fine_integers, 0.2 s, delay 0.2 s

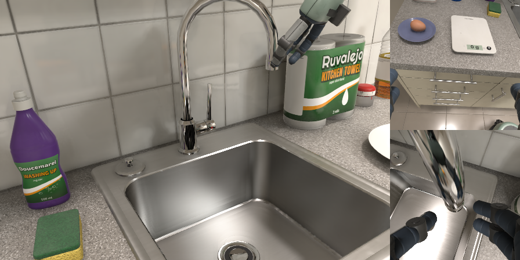R 505 -628 233, 50 -21 -84, -38 -92 0, 42, tips 0 -30 146, 12 29 147, -12 29 147. L 619 247 185, 49 -60 -63, -72 -69 9, 126, tips 0 75 145, 12 -74 147, -12 -74 147. Camera 496 36 373, 26 -87 -41, -96 -27 -5
50458,-62769,23343,28565,-5659,8448,4198,0,-3005,14555,1151,2903,14650,-1151,2903,14650,61910,24748,18469,23333,-9384,10452,12610,0,7516,14543,1152,-7410,14652,-1151,-7410,14652

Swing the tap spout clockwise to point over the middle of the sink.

52495,-63667,23361,28556,-5654,8456,1510,0,-1544,14527,1151,1480,14623,-1151,1479,14623,61911,24775,18459,23331,-9383,10450,12610,0,7516,14543,1152,-7410,14652,-1152,-7410,14652
